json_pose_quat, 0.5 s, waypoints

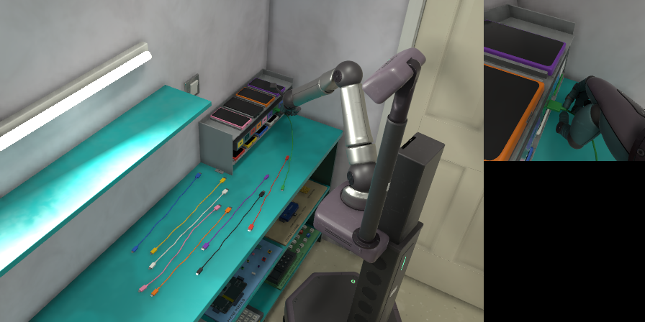R 634 -261 917, 43 7 -90, 15 -99 0, 0, tips 18 37 106, 19 56 107, 6 43 74, -10 40 66, -21 39 60. Base. Camera -466 1211 2165, 52 -57 -64, -73 -68 1
{"arm": {"position": [0.634, -0.261, 0.917], "rotation": [0.018, -0.971, -0.074, -0.225], "gripper": 0.000, "thumb": [0.018, 0.037, 0.106], "index": [0.019, 0.056, 0.107], "middle": [0.006, 0.043, 0.074], "ring": [-0.010, 0.040, 0.066], "little": [-0.021, 0.039, 0.060]}, "base": [0.000, 0.000, 0.000]}

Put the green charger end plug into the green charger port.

{"arm": {"position": [0.657, -0.252, 0.920], "thumb": [0.018, 0.037, 0.107], "index": [0.019, 0.057, 0.108], "ring": [-0.010, 0.040, 0.067]}, "base": [0.000, 0.000, -0.001]}
